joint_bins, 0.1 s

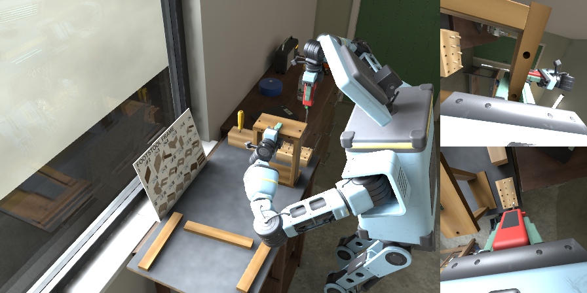R joints 129 53 -81 118 115 -106 70, 370 -236 1190, 0 1 -100, 0 -100 -1, 42. L joints 78 36 -69 110 136 -25 24, 436 -50 1119, 0 -100 0, 0 0 100, 18. Torso joints 472. Base. Camera 41 1221 2078, 37 -69 -62, -90 -44 -4

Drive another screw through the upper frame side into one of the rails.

132 127 125 126 130 128 127 74 127 128 128 128 128 128 127 0 129 128 128 128
